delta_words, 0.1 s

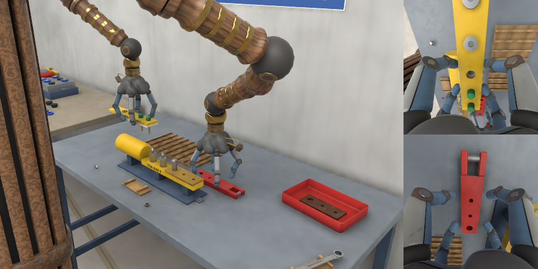R 48 691 1270, 0 100 -1, -100 0 -5, 102, tips 0 -61 179, 61 0 179, 0 61 179, -61 0 179. L -276 541 1491, 0 100 0, 0 0 100, 80, tips 0 50 178, 50 -1 178, 1 -49 178, -49 2 178. Base. Camera 735, 0 38 92, 100 0 0

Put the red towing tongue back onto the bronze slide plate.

R down 21 away 1 tipaway 1 ccw 1 close 1t500499500i500500500m500501500r499500500 L up 4 tipaway 0 close 15t500486496i481512493m488517494r517488494 B500500500
